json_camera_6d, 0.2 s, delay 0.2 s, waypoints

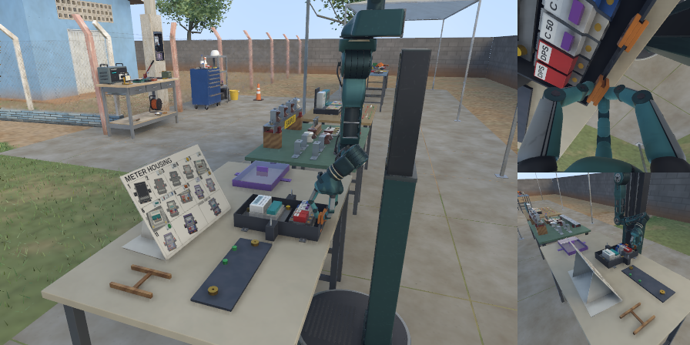R 234 154 1249, -8 94 32, 94 18 -30, 11, tips 0 -25 153, 7 4 148, -7 4 148. Base. Camera 646, 0 -94 -34
{"arm": {"position": [0.234, 0.154, 1.249], "rotation": [0.345, -0.274, 0.898, 0.935, 0.180, -0.304], "gripper": 0.011, "thumb": [0.000, -0.025, 0.153], "index": [0.007, 0.004, 0.148], "middle": [-0.007, 0.004, 0.148]}, "base": [0.000, 0.000, 0.000]}

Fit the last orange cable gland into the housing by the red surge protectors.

{"arm": {"position": [0.234, 0.160, 1.250], "rotation": [0.345, -0.344, 0.873, 0.937, 0.183, -0.298], "gripper": 0.000, "thumb": [0.000, -0.005, 0.144], "index": [0.003, -0.004, 0.144], "middle": [-0.002, -0.003, 0.144]}, "base": [-0.001, 0.000, 0.000]}
